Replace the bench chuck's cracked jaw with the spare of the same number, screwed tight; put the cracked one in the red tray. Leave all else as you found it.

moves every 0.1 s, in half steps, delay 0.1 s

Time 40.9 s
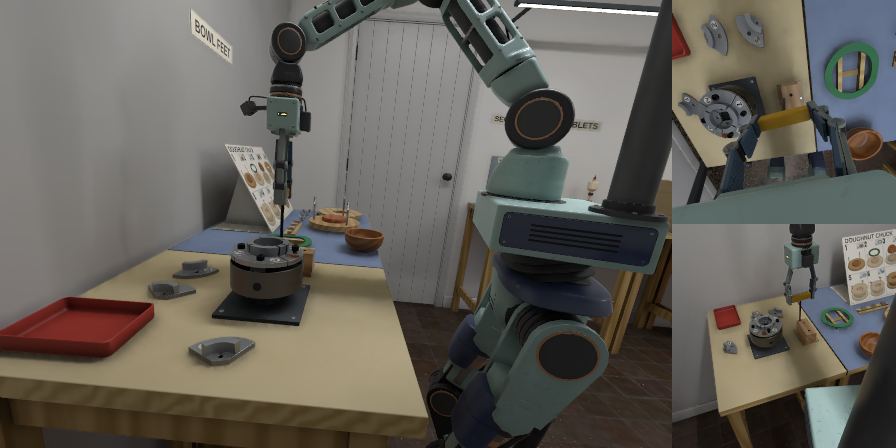C513 R473526410500600499498501600078e545409427

R498504505
hold
hold
hold
R500500506
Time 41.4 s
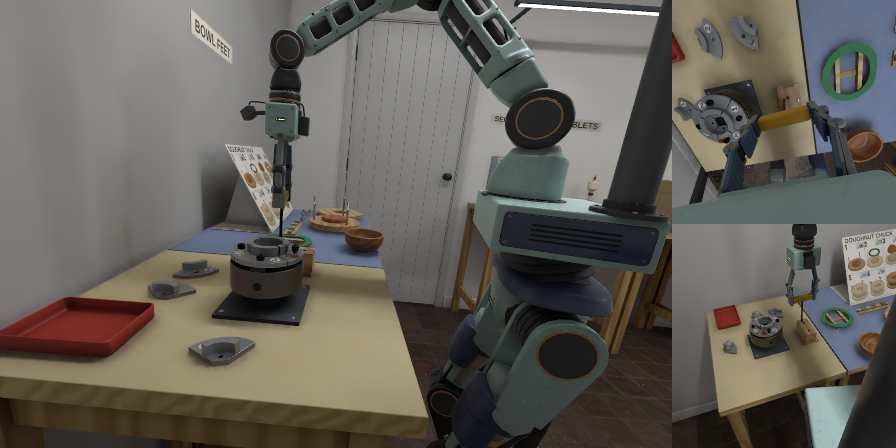C513 R472526411500600500498500600078e545410427

R502502510
R502504510
R501506508
R500506504
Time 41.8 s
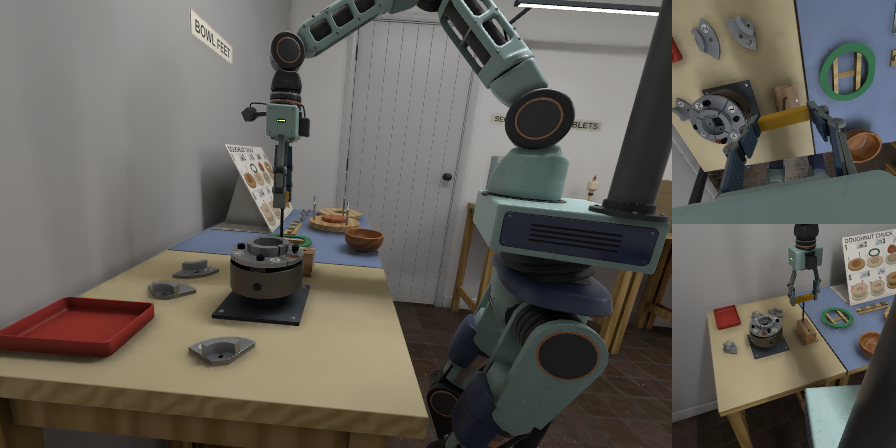C513 R472527412500600500498500600078e545410428

R501510502
R500518500
R500528500
R500536500
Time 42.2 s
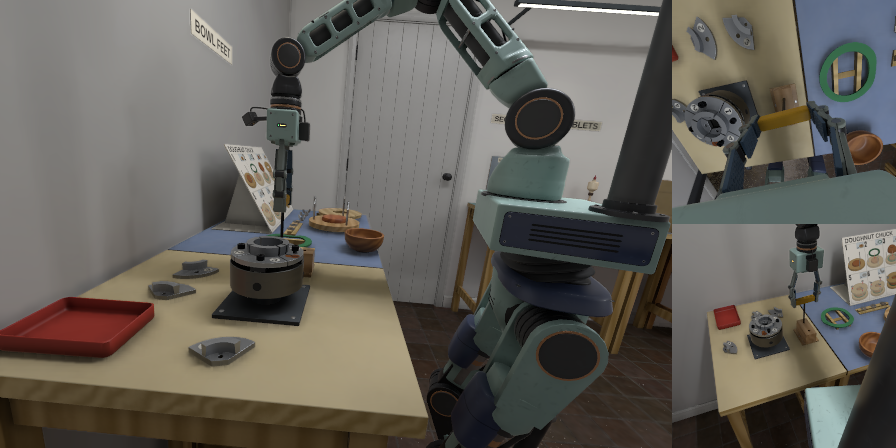C513 R472530413501600500498500600078e543412428

R501540502501500502500
R502534499
R499520498
R500510500
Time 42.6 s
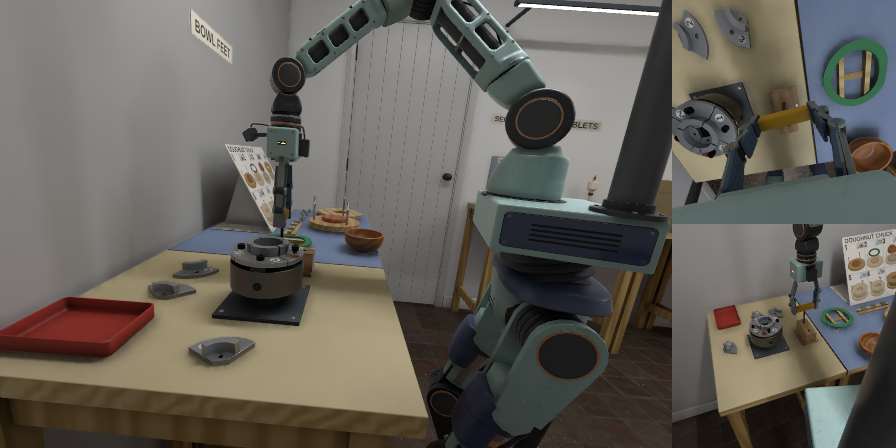C513 R473538413500600500498500600078e540414429

hold
hold
R500500500500500500525
hold
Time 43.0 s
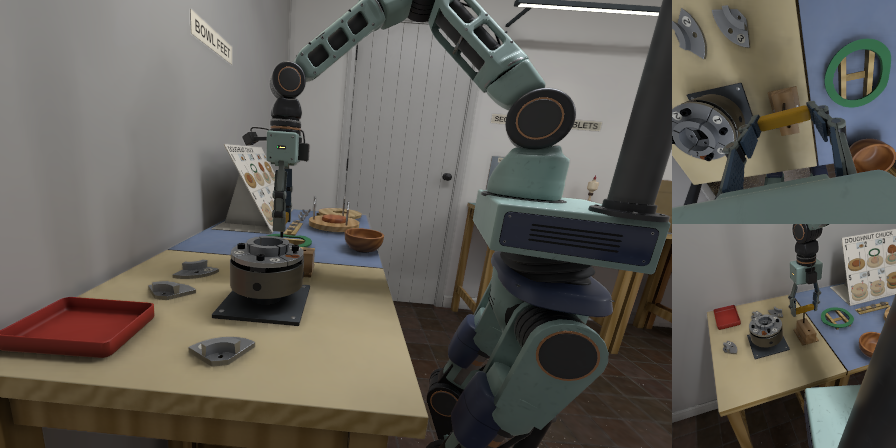C513 R473539413500600500498500600079e540415429

hold
hold
hold
hold
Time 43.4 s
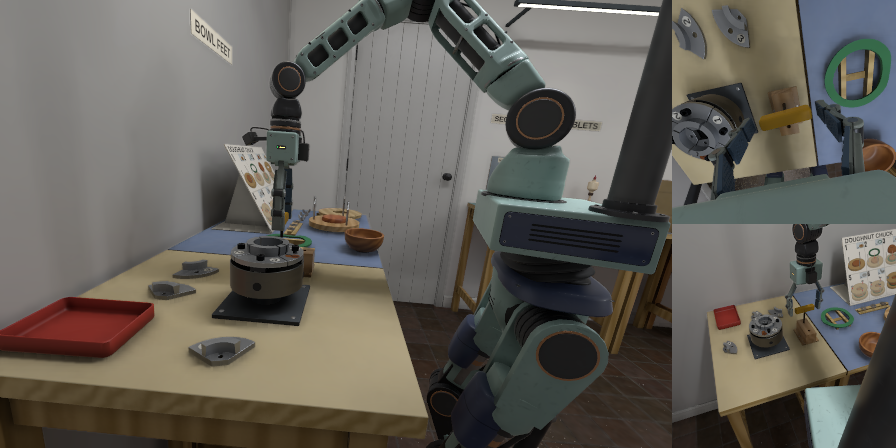C513 R473539413500600500498500600104e540415429

R500498500
R500490500
R500480500
R500466500
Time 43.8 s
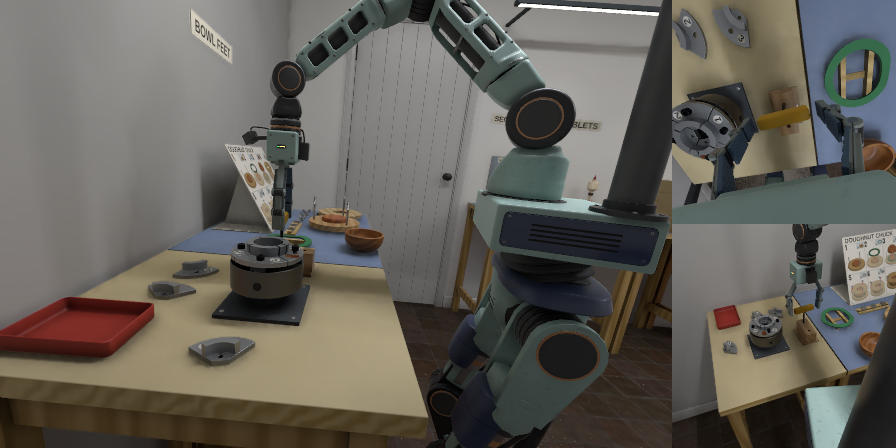C513 R472537413500600500498500600104e541414429

R502458495
R513462467500502500500
R522476437
R525492419500502500500
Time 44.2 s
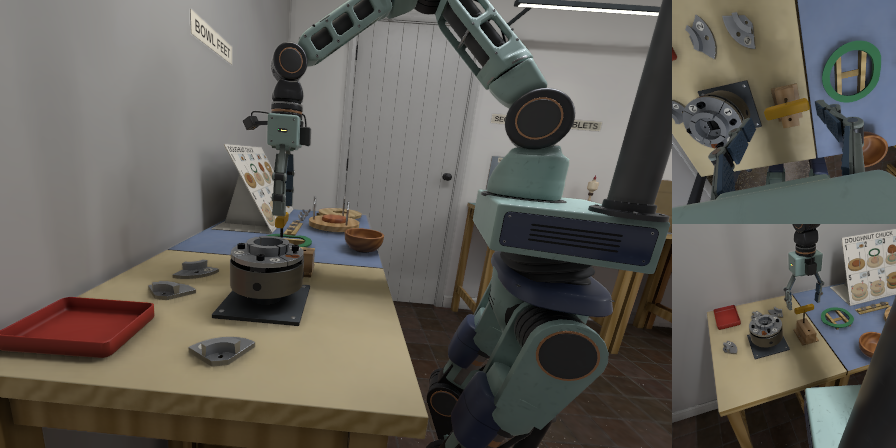C513 R475529406500600500499500600104e545409425

R528504413500504500500
R530512415
R528512415499502498500
R527512416499504498500
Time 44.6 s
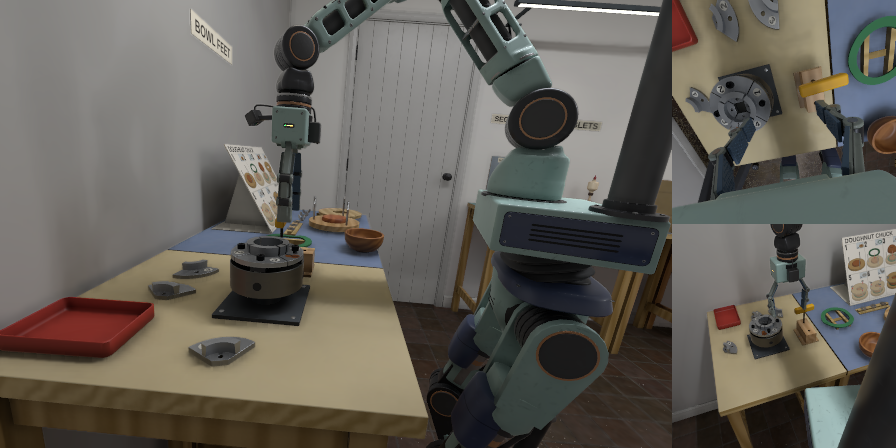C513 R480531389500600500501500600104e544407417

R525510423
R520508438
R515506457500502500500
R508504477
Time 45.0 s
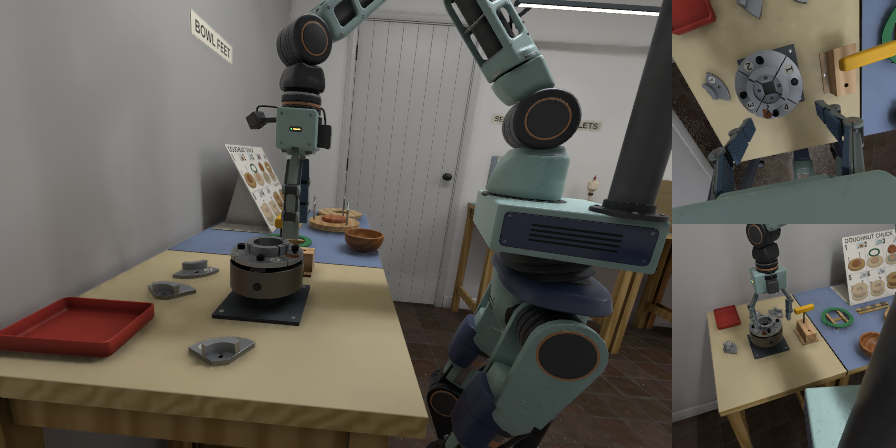C513 R485533374500600500503500600104e543407410

hold
hold
hold
R498510501498500501460
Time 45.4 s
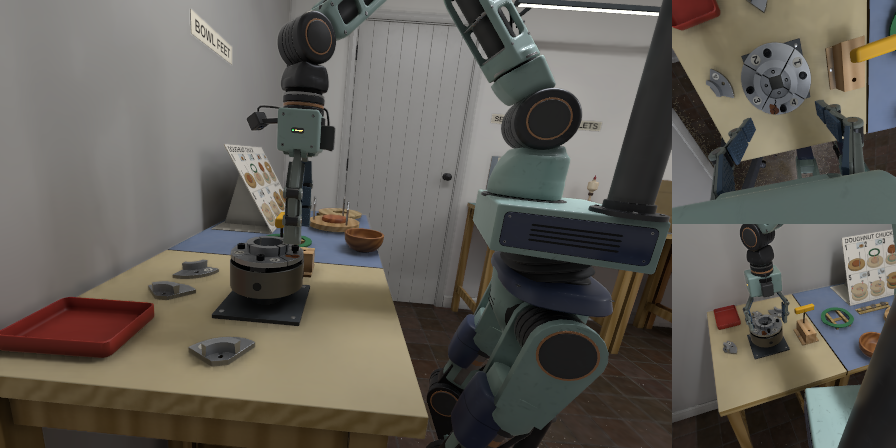C513 R486533372500600500504500600104e543407410

R498520501498500501460
R498524501500500500460
R500522500500500500460
R500514500500500500460
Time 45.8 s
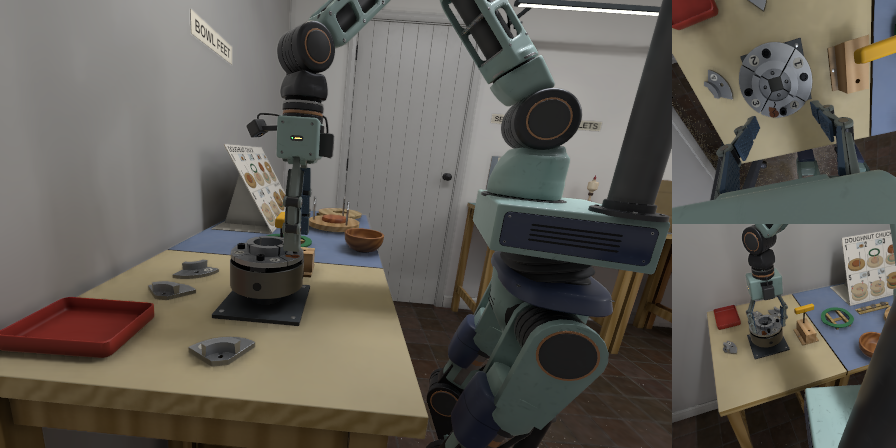C513 R486537372500600500504500600077e540409410

R500504500500500500460
R500500500500500500472
hold
R500500500500500500472
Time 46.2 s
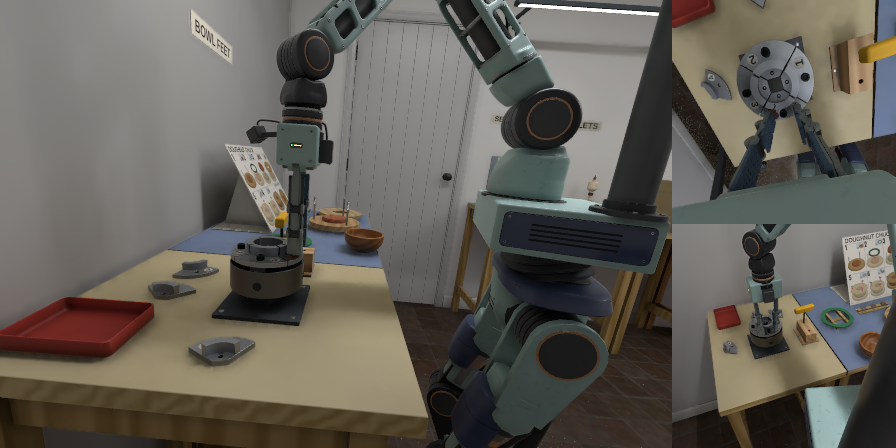C513 R486538372500600500504500600028e540410410

hold
hold
hold
hold
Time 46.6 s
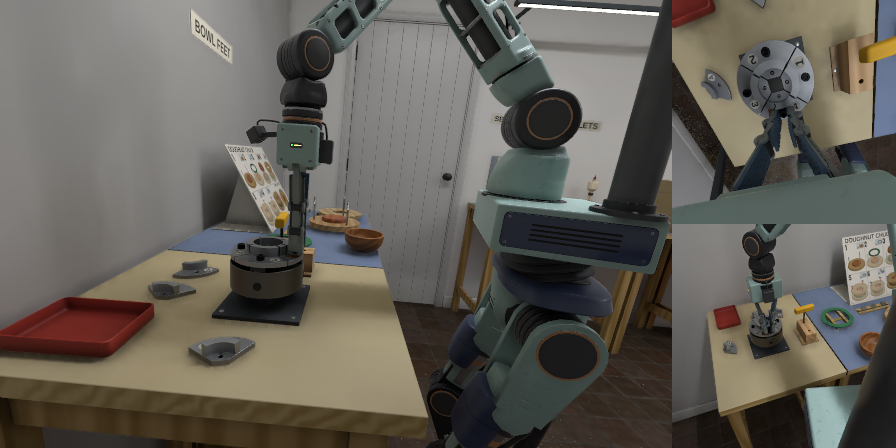C513 R486538372500600500504500600012e540410410

hold
R500496500
R500478500
R499458507
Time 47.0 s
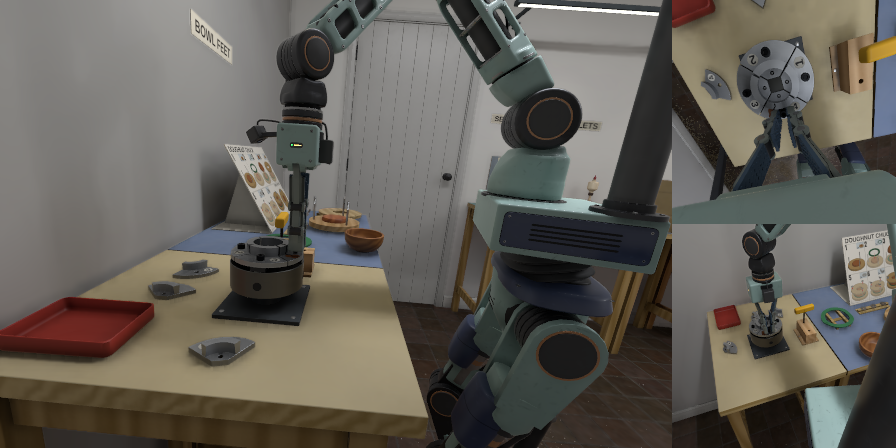C513 R486537372500600500504500600011e541409410

R501456534
R501468562
R501488584
R501508588
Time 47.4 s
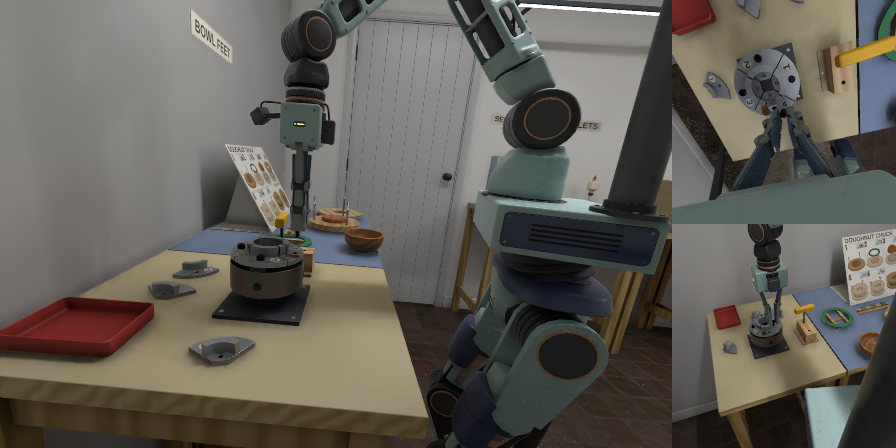C513 R486529382500600500504500600011e547405416

R502528585
R501538582
R502542579
R501540577
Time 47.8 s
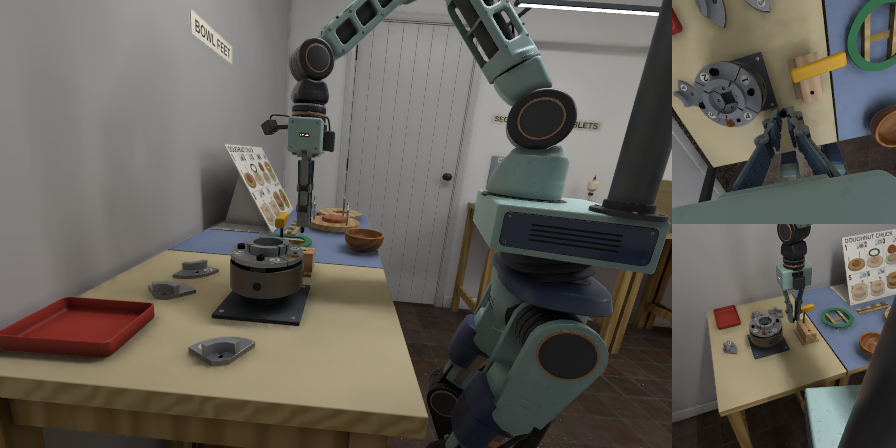C513 R486535400500600499504501600011e547407424

R501532562
R500522543e496508512
R500510522
R500502504
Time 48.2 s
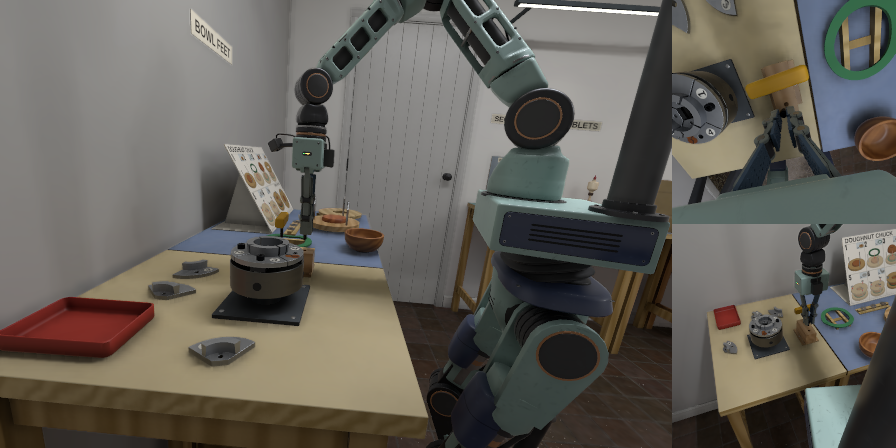C513 R486542412500600499504501600011e546409428

hold
hold
R499518498
R499536498
